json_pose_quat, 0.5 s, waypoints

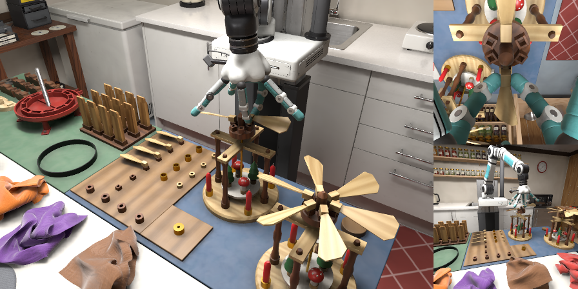R 532 262 1105, -1 12 -99, -59 80 10, 157, tips 0 -124 123, 112 -36 129, 7 9 148, -72 99 125, -11 -4 148. Base. Camera 1142 616 1509, -66 -49 -57, -58 81 -2
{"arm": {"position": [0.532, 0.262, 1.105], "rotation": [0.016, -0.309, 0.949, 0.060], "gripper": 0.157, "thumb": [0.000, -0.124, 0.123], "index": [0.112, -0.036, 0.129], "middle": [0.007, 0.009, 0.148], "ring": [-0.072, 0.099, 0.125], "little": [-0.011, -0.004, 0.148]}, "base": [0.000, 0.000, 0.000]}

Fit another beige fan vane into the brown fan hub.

{"arm": {"position": [0.532, 0.263, 1.100], "gripper": 0.142, "thumb": [0.000, -0.125, 0.123], "index": [0.112, -0.036, 0.130], "middle": [-0.001, 0.002, 0.142], "ring": [-0.073, 0.099, 0.125], "little": [-0.001, 0.002, 0.142]}}
